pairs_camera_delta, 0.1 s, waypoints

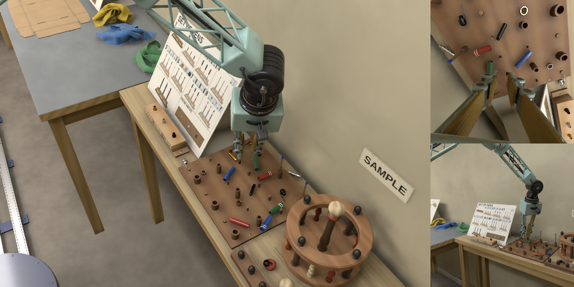R 91 22 1105, -4 51 86, -100 -2 -3, 24. Camera 869, 0 -71 -71

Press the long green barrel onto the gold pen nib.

position x=+30 y=+1 z=+11 rotation rx=+1.0 ry=-0.5 rz=-3.8
